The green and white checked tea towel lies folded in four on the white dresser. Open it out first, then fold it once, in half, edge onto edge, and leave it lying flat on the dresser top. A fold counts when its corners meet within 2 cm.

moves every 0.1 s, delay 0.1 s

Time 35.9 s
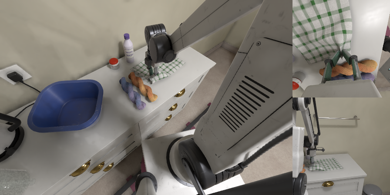C559 R508631368500600500562500422008e537488281

R492523492500500500510
R495516496500500500507
hold
hold
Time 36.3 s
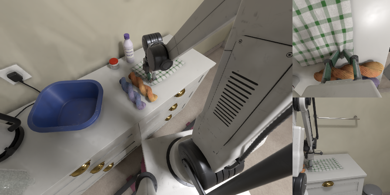C559 R506637366500600500562500422016e534490287

R500501500500500500510
hold
hold
hold
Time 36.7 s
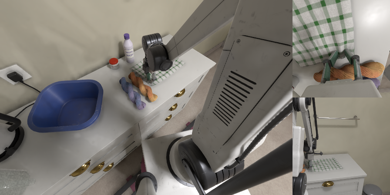C559 R506638366500600500562500422026e534490287

R500500500500500500510
hold
hold
hold
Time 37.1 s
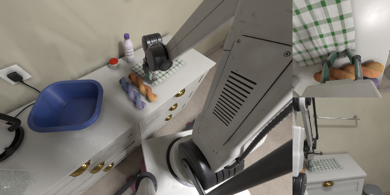C559 R506638366500600500562500422035e534490287

R500499500
R497494504
R493488508
R489487514
R488490516
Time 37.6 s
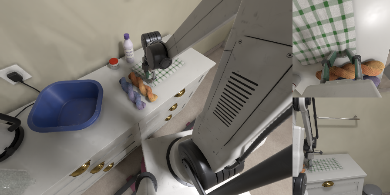C559 R505635367500600500562500422036e534490287

R490495513
R494498508
hold
hold
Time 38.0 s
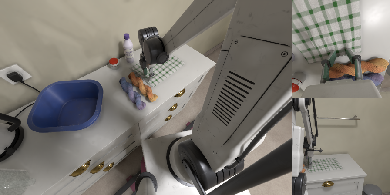C559 R502634371500600500562500422036e533490288

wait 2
R497504501
R494509503
R493513503
R495514503
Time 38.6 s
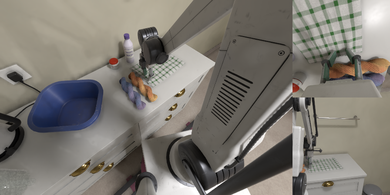C559 R501634371500600500562500422036e533491289

R498510501
hold
hold
hold
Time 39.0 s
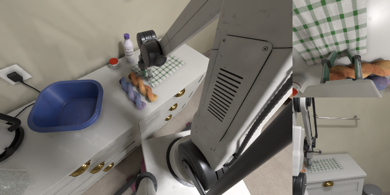C559 R500638372500600500562500422036e531492292

R500501500500500500492
R501501499500500500490
R501501498500500500490
R502501498500500500490
R502501497500500500490
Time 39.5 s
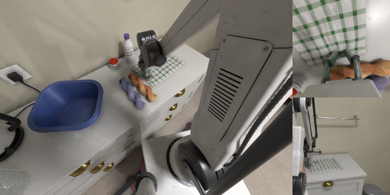C559 R500638372500600500562500422025e531492292

R502501497500500500490
R502501497
R502501498500500500495
R503501498500500500495
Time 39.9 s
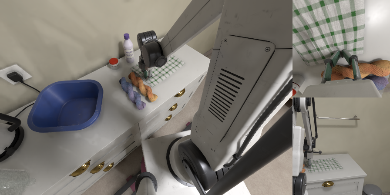C559 R501638371500600500562500422010e531492291

R502501498
R502501498
hold
hold
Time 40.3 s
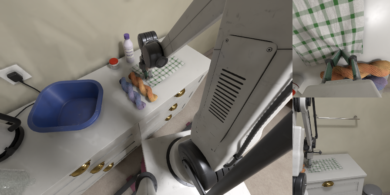C559 R501638370500600500562500422003e532491291

hold
hold
R504491503
R510479508
R518462514
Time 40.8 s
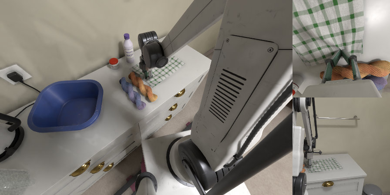C559 R502637370500600500562500422003e532491290

R525449520
R531441525
R536438528
R540439532500500500500
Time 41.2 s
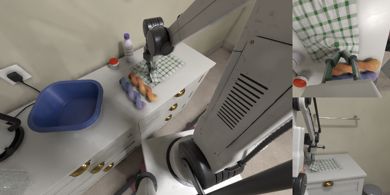C559 R508624376500600500562500422003e537488282

R544441534
R548445538
R551450541
R555456543
